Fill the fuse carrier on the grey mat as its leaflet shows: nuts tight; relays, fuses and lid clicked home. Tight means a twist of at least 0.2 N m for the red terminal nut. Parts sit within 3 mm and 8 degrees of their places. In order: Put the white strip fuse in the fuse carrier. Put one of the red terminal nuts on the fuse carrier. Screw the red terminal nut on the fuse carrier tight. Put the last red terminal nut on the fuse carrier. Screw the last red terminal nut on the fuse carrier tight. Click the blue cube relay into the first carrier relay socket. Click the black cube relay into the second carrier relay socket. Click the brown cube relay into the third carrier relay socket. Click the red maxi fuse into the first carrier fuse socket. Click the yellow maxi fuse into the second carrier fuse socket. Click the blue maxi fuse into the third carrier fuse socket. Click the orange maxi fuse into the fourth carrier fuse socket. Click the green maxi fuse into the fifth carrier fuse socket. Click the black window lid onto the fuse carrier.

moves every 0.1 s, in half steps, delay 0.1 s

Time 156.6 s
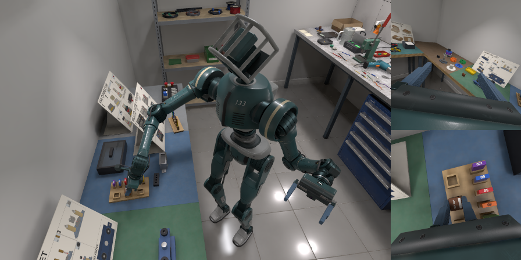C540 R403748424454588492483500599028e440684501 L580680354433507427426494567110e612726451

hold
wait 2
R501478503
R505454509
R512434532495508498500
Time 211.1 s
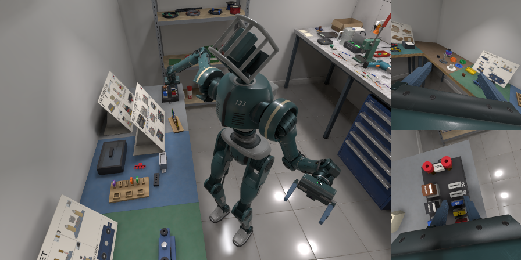C540 R443738658495589544599499513038e503650605 L580680354433507427426494567110e612726451

R474420421497484492500e518448493
R465428401497482492500e508456493
R462440389497478492500e500458491
R463450383495476491500e491466491
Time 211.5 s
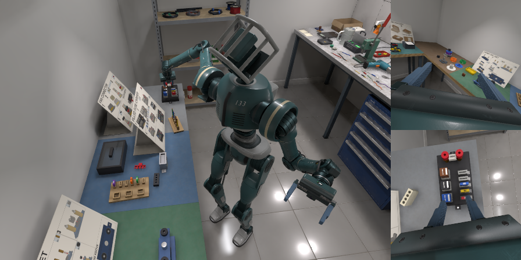C540 R437721640494590542597495525046e506640603 L580680354433507426426494567110e612726451

R465458377493476490500e485478493
R469466372493476490500e480486495
R476474369491474490500e477490496
R483480366489474491500e475496498
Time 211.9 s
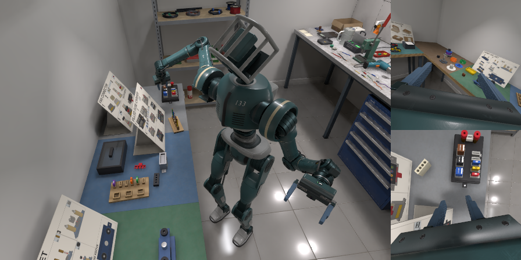C540 R431713614493592538590490542046e504634602 L580680354433507426426494567110e612726451

R491488364488474492500e470504498
R495492364488474492500e468506499
R499498364486474492500e460510497
R505502362485474493500e455516497
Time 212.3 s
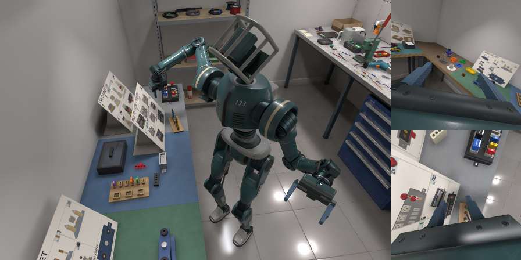C540 R429710586493596529580488559046e498633601 L580681354433507427426494567110e612726451

R507506363485474495500e450520495
R509508362485474495500e442526494
R513512363485474495500e434534490
R513512363484474497500
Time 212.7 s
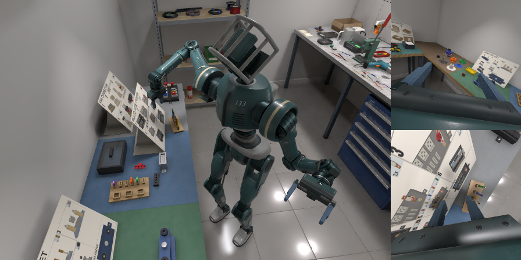C540 R431711557492598517566492574046e487638600 L580680354433507427426494567110e612726451

R513514363483472499500
R513516363485472500500
R510516364484474502500
R506516365486474502500
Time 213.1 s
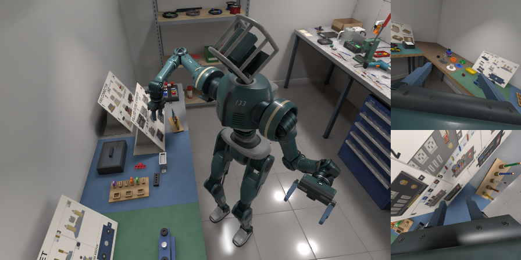C540 R433714528490599504550501586046e470645595 L580680354433507427426494567110e612726451

R499516364489472506500
R495518364490472509500
R488518365491472511500
R480520368492472512500
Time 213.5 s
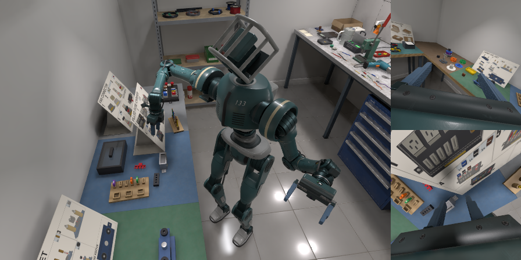C540 R433718499486599494532510594046e450657580 L580680354433507427426494567110e612726451

R468520370495470515500e439550392
R458522374500472520500e448540385
R444522381505472524500
R432526387508472526500
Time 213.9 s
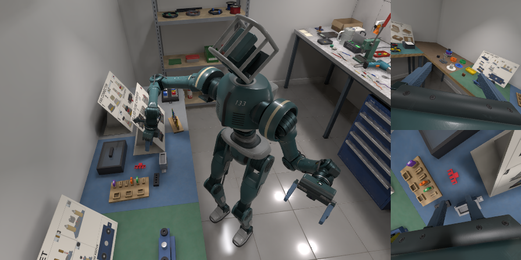C540 R426723472477597489510514598046e436669557 L580680354433507427426494567110e612726451

R423532393512474527500
R421538401512476527500
R430552416513480525500
R441562432510484522500
